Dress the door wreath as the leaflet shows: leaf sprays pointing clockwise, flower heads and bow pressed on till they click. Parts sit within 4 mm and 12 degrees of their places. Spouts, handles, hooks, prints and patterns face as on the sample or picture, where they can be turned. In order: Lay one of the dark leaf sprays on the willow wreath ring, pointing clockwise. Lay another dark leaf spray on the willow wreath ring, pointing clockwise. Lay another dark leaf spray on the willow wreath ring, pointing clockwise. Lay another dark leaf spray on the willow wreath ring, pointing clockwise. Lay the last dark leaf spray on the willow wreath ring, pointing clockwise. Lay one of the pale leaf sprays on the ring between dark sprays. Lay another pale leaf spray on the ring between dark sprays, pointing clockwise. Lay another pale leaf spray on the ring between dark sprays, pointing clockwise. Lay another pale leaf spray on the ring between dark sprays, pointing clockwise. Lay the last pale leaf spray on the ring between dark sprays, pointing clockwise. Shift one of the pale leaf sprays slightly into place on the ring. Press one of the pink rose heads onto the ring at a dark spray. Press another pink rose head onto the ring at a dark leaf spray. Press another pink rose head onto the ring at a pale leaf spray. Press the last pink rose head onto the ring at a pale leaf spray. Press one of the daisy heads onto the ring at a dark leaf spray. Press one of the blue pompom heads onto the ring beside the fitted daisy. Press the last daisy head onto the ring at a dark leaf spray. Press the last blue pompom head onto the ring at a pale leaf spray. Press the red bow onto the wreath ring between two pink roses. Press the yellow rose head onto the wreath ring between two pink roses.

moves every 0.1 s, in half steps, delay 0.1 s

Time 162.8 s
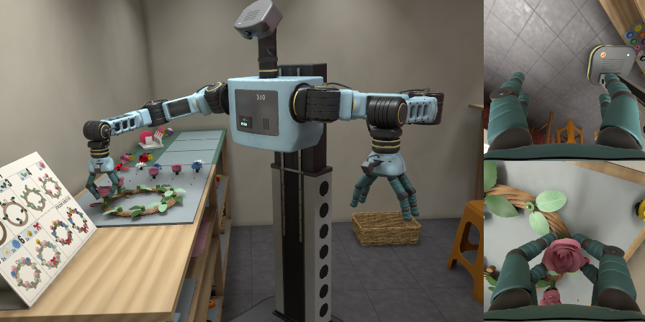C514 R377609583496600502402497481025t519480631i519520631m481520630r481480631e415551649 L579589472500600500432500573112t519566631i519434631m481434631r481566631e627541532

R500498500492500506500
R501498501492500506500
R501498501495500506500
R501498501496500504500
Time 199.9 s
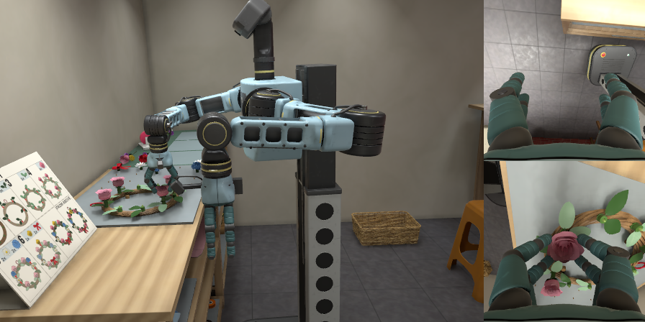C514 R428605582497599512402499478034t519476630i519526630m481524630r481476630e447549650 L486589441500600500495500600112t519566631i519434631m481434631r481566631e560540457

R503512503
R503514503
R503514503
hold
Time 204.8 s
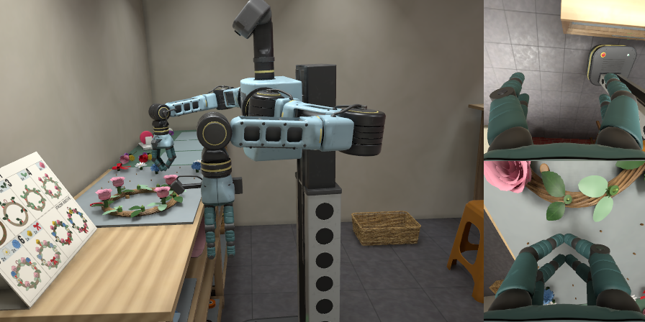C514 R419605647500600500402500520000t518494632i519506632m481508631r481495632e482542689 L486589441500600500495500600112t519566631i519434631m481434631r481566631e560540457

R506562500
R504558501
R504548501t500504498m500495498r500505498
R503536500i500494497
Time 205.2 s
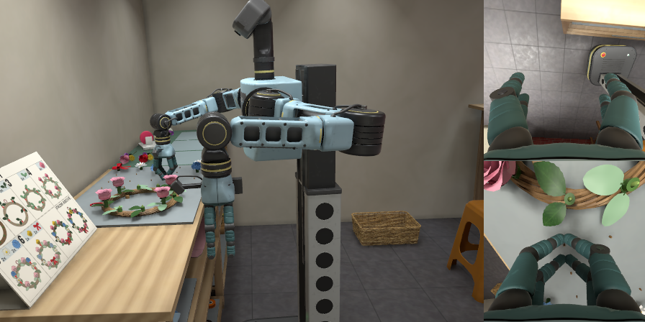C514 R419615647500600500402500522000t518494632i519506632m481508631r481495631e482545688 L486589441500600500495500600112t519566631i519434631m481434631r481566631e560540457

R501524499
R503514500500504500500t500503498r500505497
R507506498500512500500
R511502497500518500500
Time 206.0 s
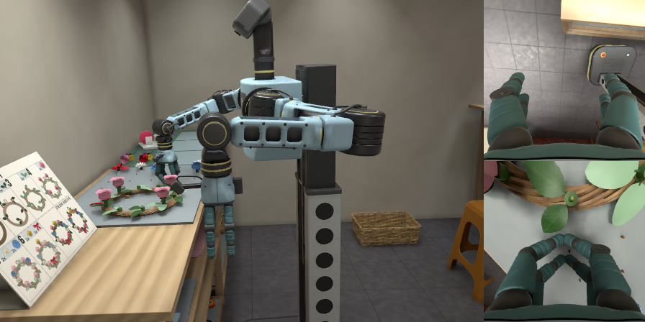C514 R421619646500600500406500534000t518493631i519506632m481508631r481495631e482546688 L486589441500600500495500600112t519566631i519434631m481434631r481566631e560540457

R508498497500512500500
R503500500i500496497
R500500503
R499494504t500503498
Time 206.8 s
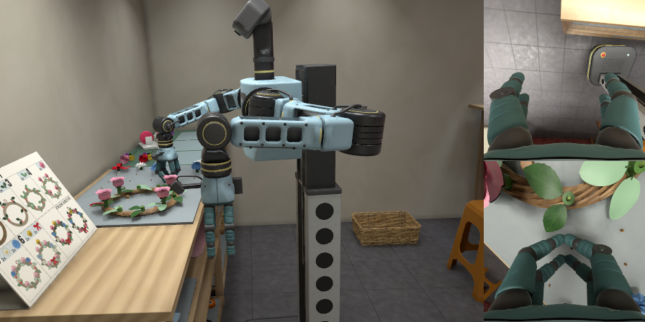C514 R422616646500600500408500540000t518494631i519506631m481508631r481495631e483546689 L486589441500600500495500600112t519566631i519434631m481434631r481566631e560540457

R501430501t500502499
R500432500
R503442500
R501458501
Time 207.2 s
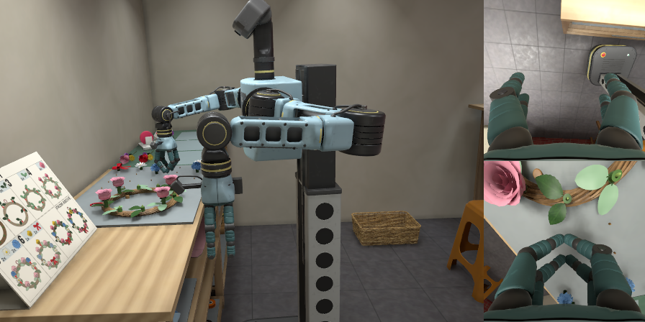C514 R422605646500600500408500540000t518493631i519506631m481508630r481495631e484543690 L486589441500600500495500600112t519566631i519434631m481434631r481566631e560540457

hold
hold
hold
Ri500496498
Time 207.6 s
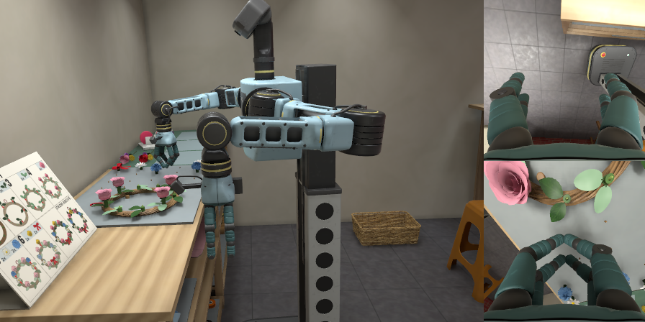C514 R422601646501600500408500540000t518493631i519506631m481508630r481495631e484542690 L486589441500600500495500600112t519566631i519434631m481434631r481566631e560540457

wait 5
R501500499t500501499
hold
hold
Ri500497499
hold
hold
R505500507499504501500t500499500i500500499m500500499r500500499
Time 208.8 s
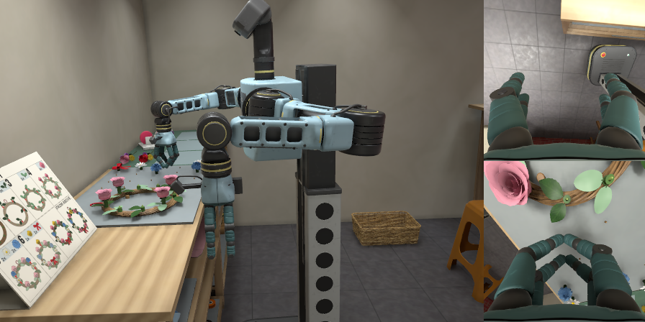C514 R422601646501600500408501540000t518493630i519506630m481508630r481495631e484542690 L486589441500600500495500600112t519566631i519434631m481434631r481566631e560540457

R507500517500508503500t500486502i500514502m500512502r500486502
R517500544500524503500t500472501i500529501m500526501r500471501
R525498574499540501500t500470501i500532501m500529501r500468501
R537498611499558501500t500480499r500476499
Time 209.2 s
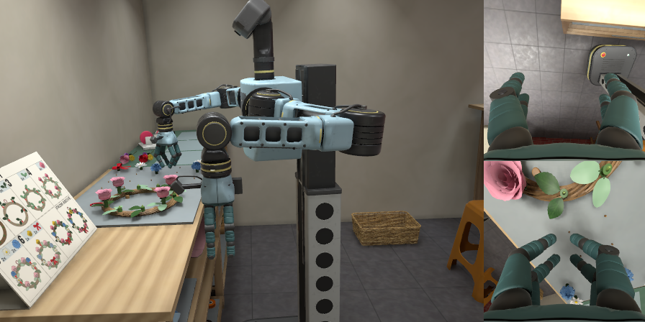C514 R423601649499600500412500547031t518475632i519522632m481522632r481480632e486541691 L486589441500600500495500600112t519566631i519434631m481434631r481566631e560540457

R547500639499572499500i500512499
R551502656500582500500i500504499m500504499r500495499
R556502663500588500500e596470513
R556506665500590500500t500501500e587476508
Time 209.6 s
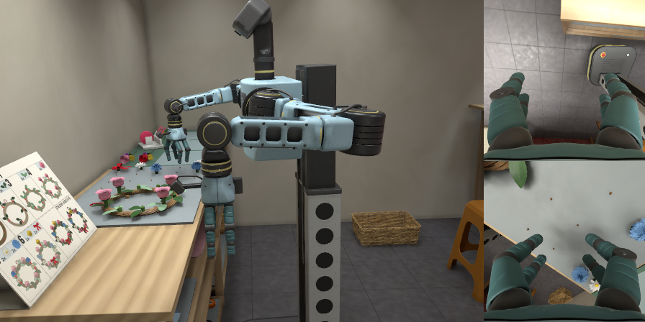C514 R431601675499600499442500582061t518461631i519538631m481538631r481462631e504535695 L486588441500600500495500600112t519566631i519434631m481434631r481566631e560540457

R556512665499588501500i500499500r500501500e574482502
R555522664499588501500e558484498
R553528660501586501500t500501500m500499500e540490498
R546528643501578501500i500499500
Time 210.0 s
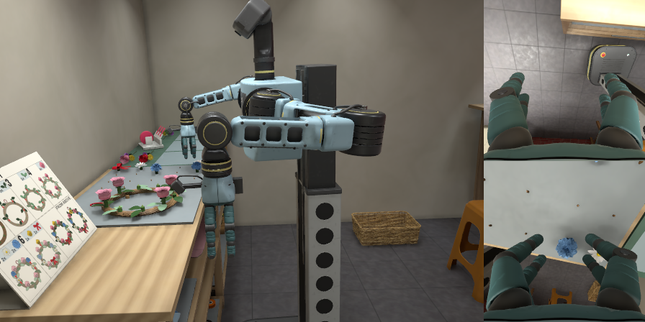C514 R438604698498600498483502599060t518462631i519538631m481538631r481462631e513533695 L486588441500600500495500600112t519566631i519434631m481434631r481566631e560541457

R539526621503564500500
R529518585503544500500
R518512551503526500500
hold
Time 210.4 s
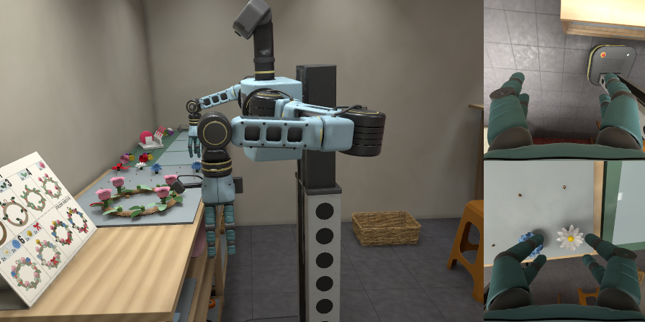C514 R445608717498600499518501598059t518463631i519537631m481537631r481462631e516532695 L486588442500600500495500600112t519566631i519434631m481434631r481566631e560541457

R503502508501506501500
hold
R500502500
hold
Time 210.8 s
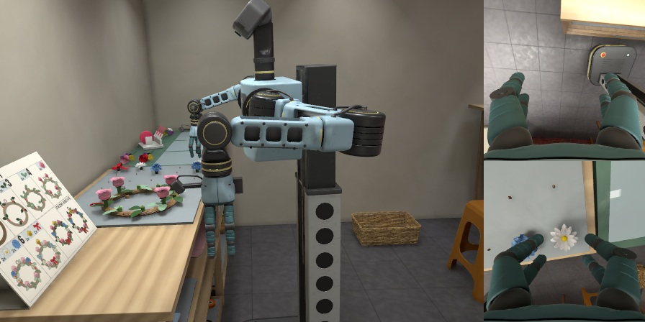C514 R445608719497600500522501598059t518463631i519537631m481537631r481462631e516532695 L486588441500600500495500600112t519566631i519434631m481434631r481566631e560541457

hold
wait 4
R500498497
hold
hold
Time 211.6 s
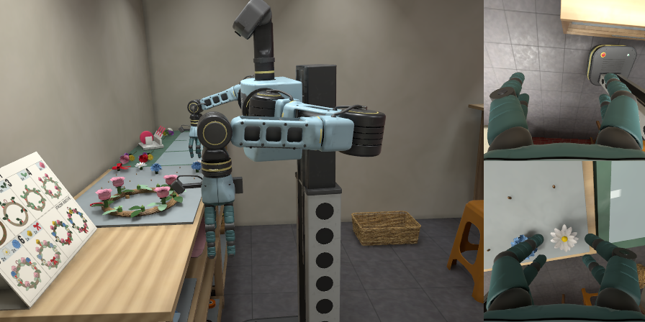C514 R445608719497600500522501598059t518463631i519537631m481537631r481462631e516532695 L486588442500600500495500600112t519566631i519434631m481434631r481566631e560541457

hold
R501512499496498499500
R500526497493496499500
R500540497
R499544499496498502500
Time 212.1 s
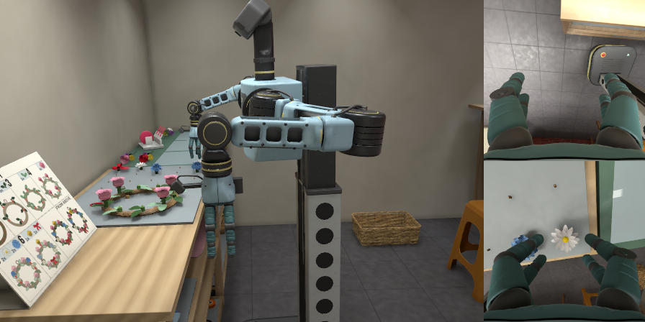C514 R445610719498600498521502598059t518463631i519537631m481537631r481462631e515533695 L486588441500600500495500600112t519566631i519434631m481434631r481566631e560541457

R500540500499498501500
R501534499
R501524499
R501516499t500506500i500494500m500494500r500506500
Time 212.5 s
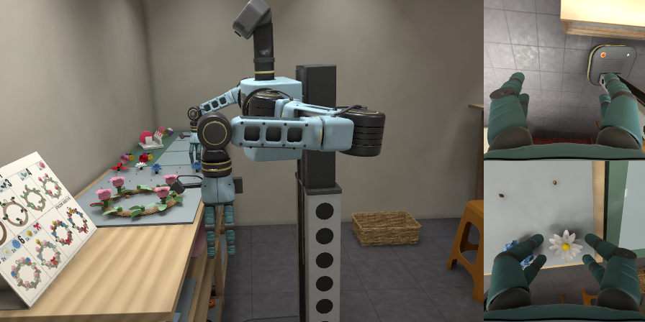C514 R445617719497600496520504598059t518463631i519537631m481537631r481462631e513534695 L486588442500600500495500600112t519566631i519434631m481434631r481566631e560541457

R500510500t500502500i500497500m500497500r500503500
Rt500503500i500495500m500494500r500505500
Rt500505500i500495500m500495500r500505500
Ri500495500m500495500r500505500
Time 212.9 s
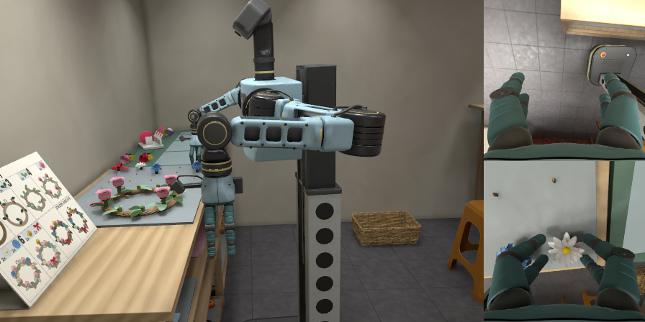C514 R445619719497600496519504598052t518466631i519534631m481534631r481466631e512534695 L486588442500600500495500600112t519566631i519434631m481434631r481566631e560541457

R501500499t500505500i500495500m500495500r500505500
Rt500501500i500498500m500498500r500502500
Rt500503499i500495499m500495499r500505499
hold
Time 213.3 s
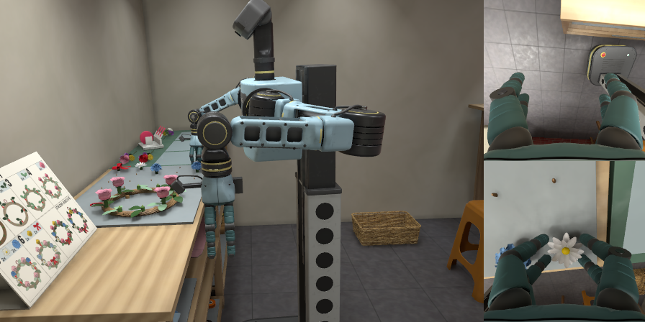C514 R445619719497600496519504598043t518470631i519530631m481529631r481471631e512534695 L486588442500600500495500600112t519566631i519434631m481434631r481566631e560541457

Rt500504499i500495499m500495499r500505499
hold
Rt500502500
Rm500495499
hold
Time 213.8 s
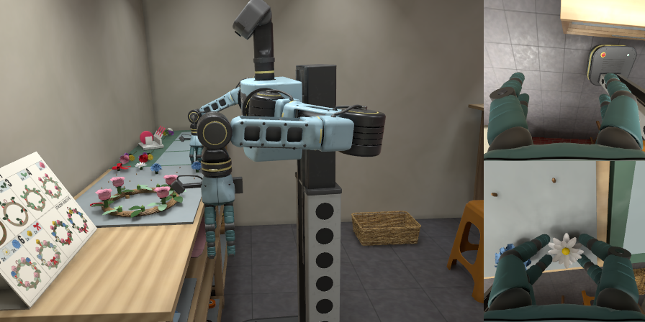C514 R445619719497600496519504598040t518472630i519528631m481528631r481473631e512534695 L486588442500600500495500600112t519566631i519434631m481434631r481566631e560541457

hold
R501494499
R501488499
R499466489m500496500
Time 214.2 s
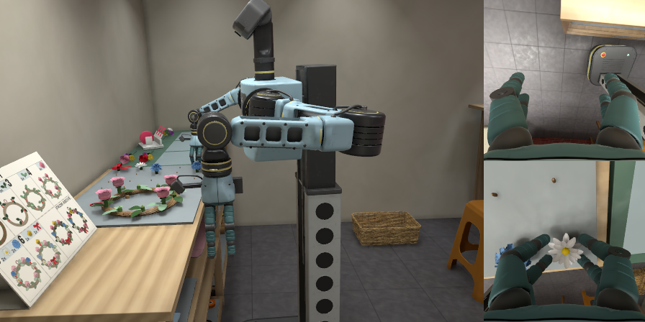C514 R445619719497600496519504598040t518472631i519528631m481528631r481473631e512534695 L486588442500600500495500600112t519566631i519434631m481434631r481566631e560541457

R496442475
R488414444
R481398413e528492498
R473400380499500499500
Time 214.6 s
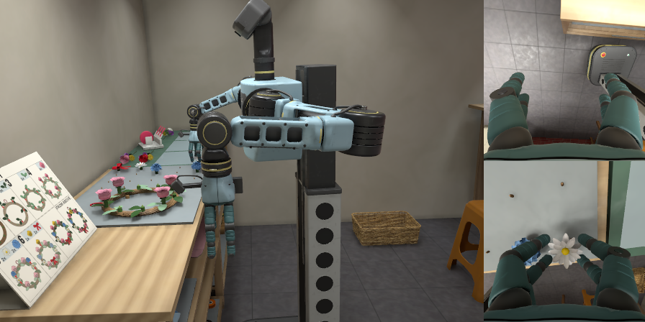C514 R444612715497600497519504598039t518472631i519527631m481527631r481473631e515533695 L486588442500600500495500600112t519566631i519434631m481434631r481566631e560541457

R469414357
R467440342
R465464335
R464484333
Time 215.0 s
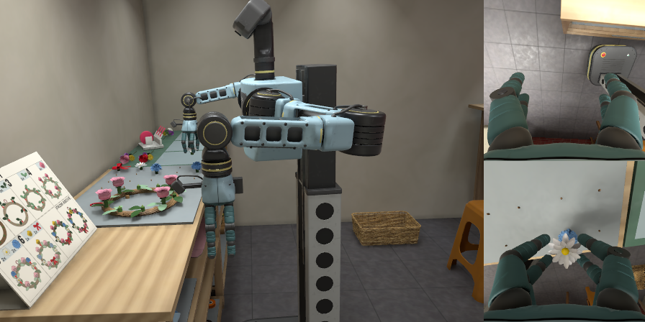C514 R439597694497600497520504598039t518472631i519527631m481527631r481473631e517532695 L486588441500600500495500600112t519566631i519434631m481434631r481566631e560541457

R464494333
R467498333
R465498332
R467500333i500498500
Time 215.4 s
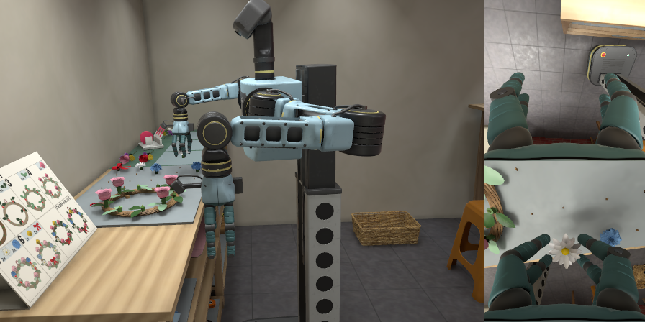C514 R433595668498600497520504598039t518472631i519527631m481527631r481473631e506535695 L486588441500600500495500600112t519566631i519434631m481434631r481566631e560541457

R465498335
R465498335e372528458
R465498335e369524445
R465498335e370522432
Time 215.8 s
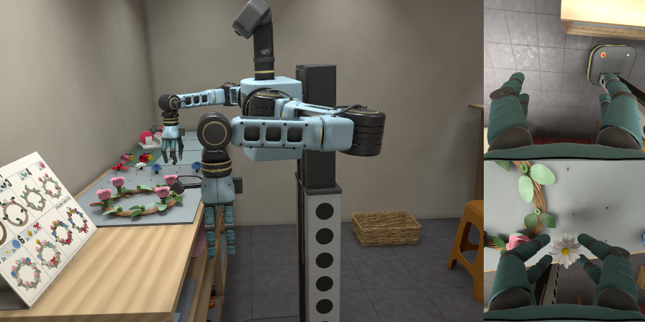C514 R428595640498600497520504598039t518472631i519527631m481527631r481473631e487540691 L486589441500600500495500600112t519566631i519434631m481434631r481566631e560541457

R467498336
R467500336
R467502336
R467506336
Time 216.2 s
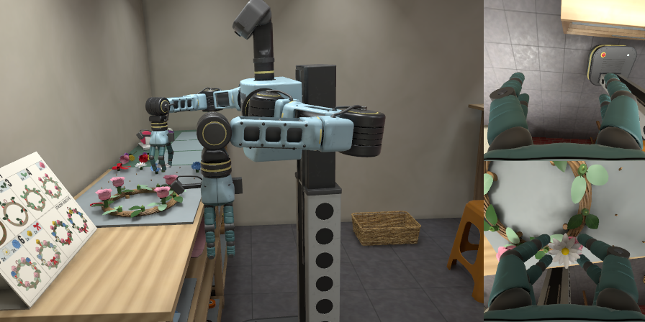C514 R422595614498600497520504598039t518472631i519527631m481527631r481473631e466544678 L486589441500600500495500600112t519566631i519434631m481434631r481566631e560541457

R467508342
R472510357
R476508382
R484506419
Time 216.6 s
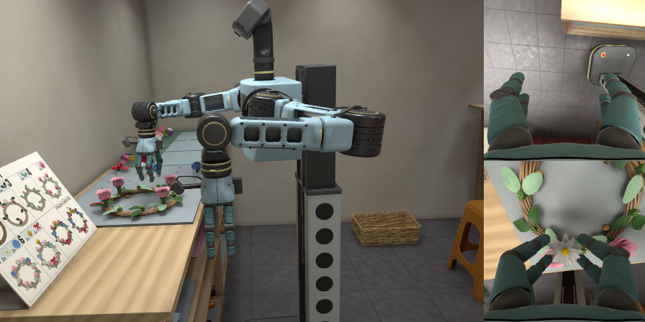C514 R416596588498600497520503598039t518472631i519527631m481527631r481473631e450547658 L486589441500600500495500600112t519566631i519434631m481434631r481566631e560541457

R492504452
R496504480
hold
R500502500
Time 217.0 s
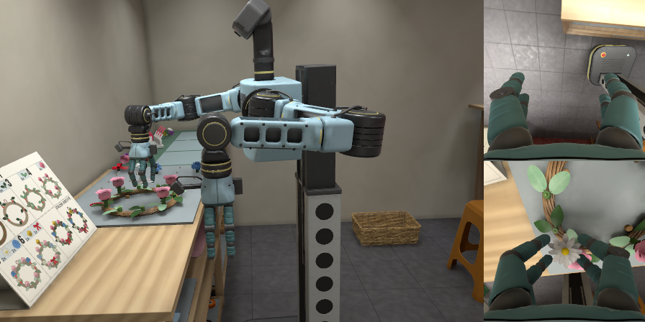C514 R414597576498600496520504598039t518472631i519527631m481527631r481473631e446547648 L486589441500600500495500600112t519566631i519434631m481434631r481566631e560541457

hold
hold
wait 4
R503500505
hold
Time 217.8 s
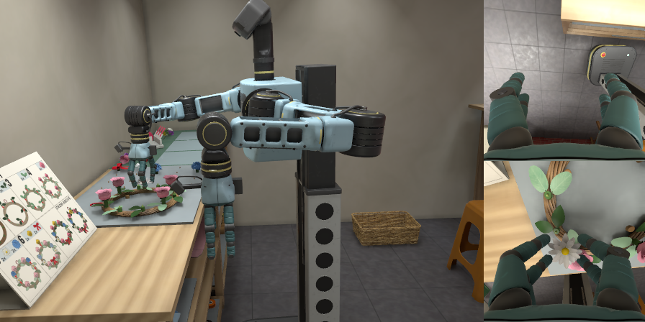C514 R414597576498600496520504598039t518472631i519527631m481527631r481473631e446547648 L486589441500600500495500600112t519566631i519434631m481434631r481566631e560541457

hold
hold
hold
R500506497
R497516489
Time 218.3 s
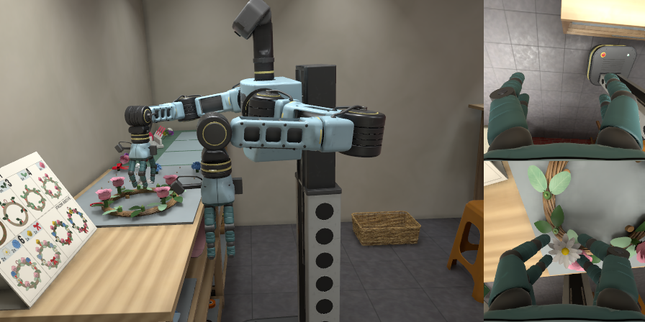C514 R414598577498600496520504598039t518472631i519527631m481527631r481473631e446547649 L486589441500600500495500600112t519566631i519434631m481434631r481566631e560541457

R493526481
R492532476m500496499
R492538476
R493540481
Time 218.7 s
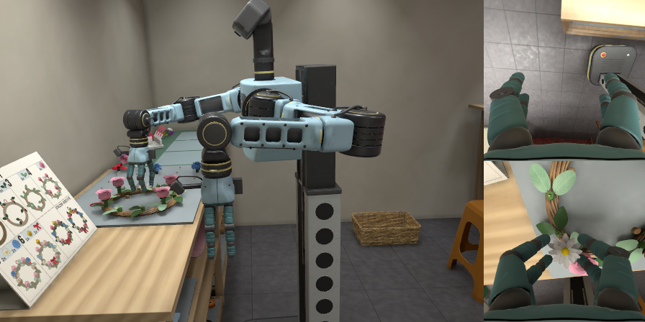C514 R413601574498600496520504598039t518472631i519527631m481527631r481473631e446549646 L486589441500600500495500600112t519566631i519434631m481434631r481566631e560541457

R497532489
R500522494m500497499
R501512499
R501510501
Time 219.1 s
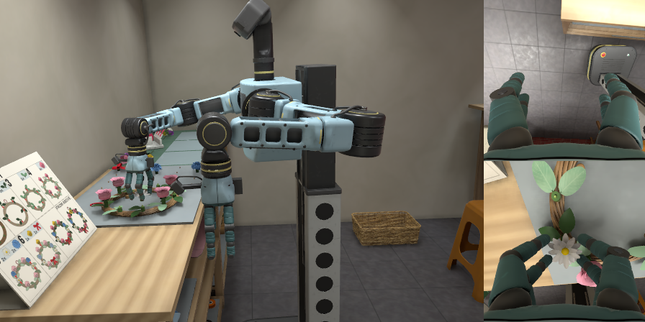C514 R412607571498600496520504598039t518472631i519527631m481527631r481473631e445551643 L486589441500600500495500600112t519566631i519434631m481434631r481566631e560541457

R501510501
R501512501
R501512501
R501510501
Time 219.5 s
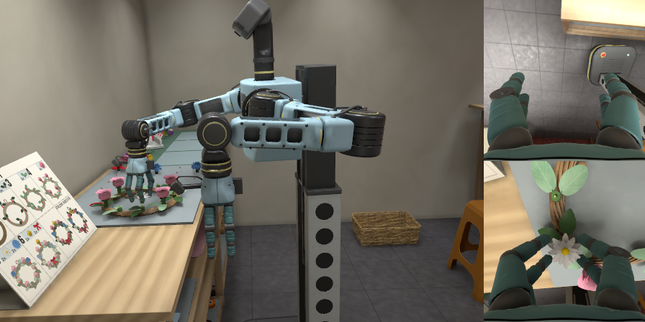C514 R412609571498600496520504598039t518472631i519527631m481527631r481473631e446552643 L486589441500600500495500600112t519566631i519434631m481434631r481566631e560541457

R503506503
R503504503
hold
hold
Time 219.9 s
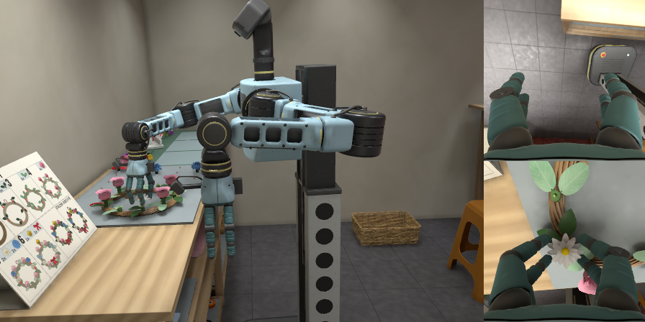C514 R412610571498600496520504598039t519472631i519527631m481528631r481472631e446553643 L486589441500600500495500600112t519566631i519434631m481434631r481566631e560541457

hold
R501498501t500501500i500499500m500498500r500502500
R501496501t500501500i500499500m500499500r500501500
Rt500498500i500502500m500502500r500498500
R501496501t500496500i500504500m500504500r500496500
R501496501t500493500i500508500m500507500r500493500
R503494503t500493500i500508500m500507500r500493500
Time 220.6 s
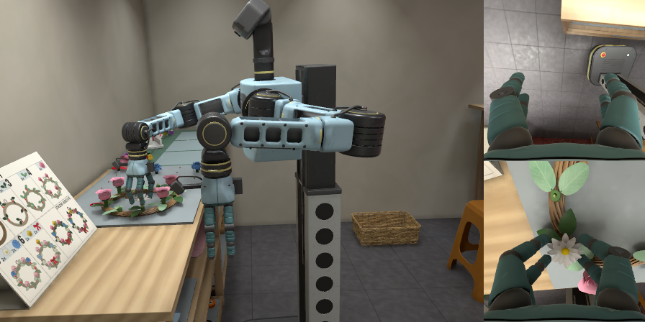C514 R412610571498600496520504598043t519470631i519529631m481530631r481470631e446553642 L486589441500600500495500600112t519566631i519434631m481434631r481566631e560541457

R503486503t500496500i500505500m500505500r500496500
R503476503m500502500
R501468501
R501464501t500506500i500494500m500494500r500506500
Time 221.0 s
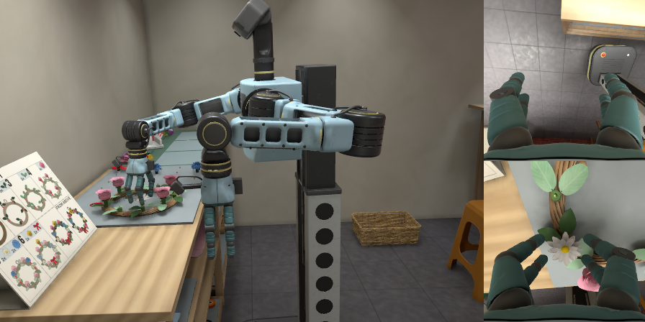C514 R412608571498600496520504598055t519464631i519535631m481535631r481465631e446552643 L486589441500600500495500600112t519566631i519434631m481434631r481566631e560541457

R500468503t500512500i500488500m500488500r500512500
R497476503500500503500t500512500i500488500m500488500r500512500
R496488504502500507500t500512500i500488500m500488500r500512500
R493494505502500510500t500512500i500487500m500488500r500513500
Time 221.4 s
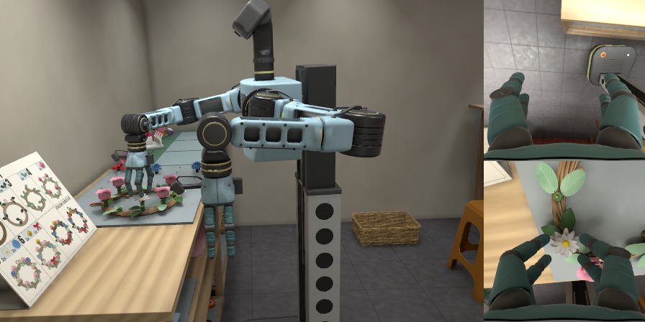C514 R412603571497600496519505598037t519474631i519527631m481527631r481473631e445550643 L486589441500600500495500600112t519566631i519434631m481434631r481566631e560541457

R492498506502500513500t500501500i500497499m500498500r500503499
R490498505504500514500t500503499i500494498m500495499r500506498
R490500505504500514500t500502500i500498500m500498500r500502500
R490500505502500513500t500505499i500494499m500495499r500506499
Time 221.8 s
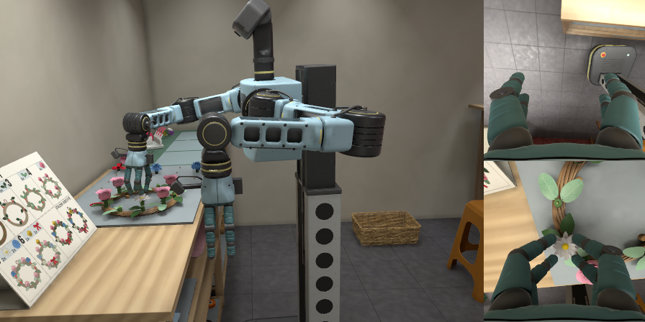C514 R410603572491600497519504598022t519481631i519519631m481519631r481481631e445549643 L486589441500600500495500600112t519566631i519434631m481434631r481566631e560541457

R493500505501500511500m500496499
R495498503500500508500t499500500i500499500m500499500r500501500
Rt500501500i500498499m500497499r500502499
Rt500501501i500500501m500499501r500500501
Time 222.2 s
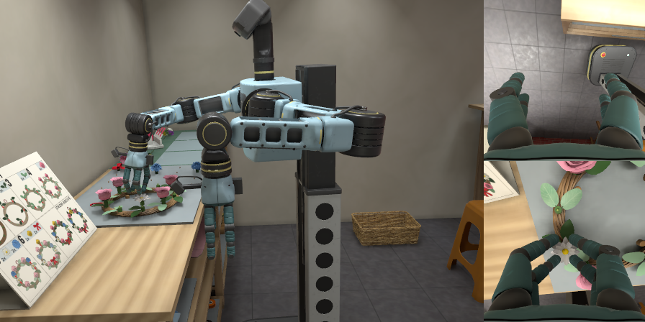C514 R408603572485599498519505598013t519485630i519514630m481515630r481486630e445548644 L486589441500600500495500600112t519566631i519434631m481434631r481566631e560541457

Rt500501500i500497500m500497500r500503500
Rt500501500i500497500m500498500r500503500
Ri500499500m500499500r500501500
Rt500502499i500498499m500497499r500502499
Rt500500501i500502501m500501501r500497501
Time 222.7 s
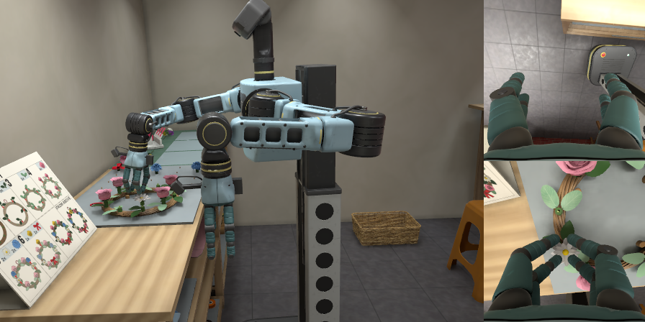C514 R408602572484599499519504598009t518487630i519511630m481512630r481489630e445548644 L486589441500600500495500600112t519566631i519434631m481434631r481566631e560541457

hold
R502502504503500500500t500499501r500497501
R502506504507500498500
R500508503508502500500i500501500
R501510501
R501510501
